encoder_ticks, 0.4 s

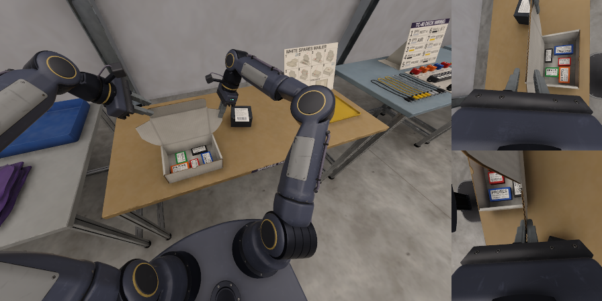R joints 14 43 38 58 -26 88 -72, 574 -171 183, -3 32 -95, 100 1 -3, 2. L joints 19 20 43 79 -8 59 -80, 539 96 305, 37 -55 -75, -90 -1 -44, 30. Torso joints 395. Base. Head -18 52. Camera 43 -24 622, 58 -19 -79, -31 -95 0
2207,2533,2484,2709,1756,3052,1227,2,2259,2277,2538,2952,1959,2724,1143,30,395,0,0,2048,1843,2640

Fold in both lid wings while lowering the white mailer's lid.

2207,2533,2484,2708,1757,3053,1226,0,2189,2456,2430,2637,1842,3115,1165,34,395,0,0,2048,1843,2640
